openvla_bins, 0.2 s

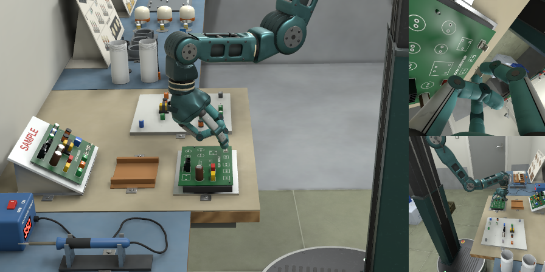R 37 16 1584, 61 74 27, 79 -55 -27, 21, tips 0 28 107, 12 7 152, -12 7 152. Base. Camera 749, -2 -90 -43

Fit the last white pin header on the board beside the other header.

128 136 132 138 130 111 33 128 128 128 128 128 128 128 128 128 128 128 128
